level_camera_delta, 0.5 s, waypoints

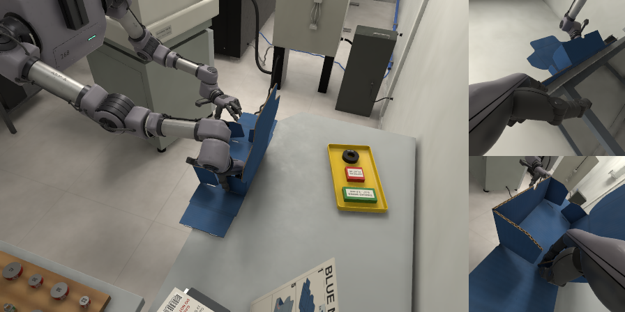R -11 873 726, 4 99 -17, 41 14 90, 13, tips 16 41 123, 21 53 125, 5 85 126, -14 81 122, -32 66 111. L 9 958 1139, 46 63 -62, -37 78 51, 75, tips 81 -16 105, 26 -105 124, 5 -107 125, -11 -38 58, -27 -36 55. Base. Camera 1695, 1 71 70, 100 -1 0

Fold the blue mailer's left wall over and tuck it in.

R494511503499499503487t504522490i499482492m500510502r500500500l500500500 L511448482497501499499t500500499i500500500m500500501r500500501l500500500 B500500500
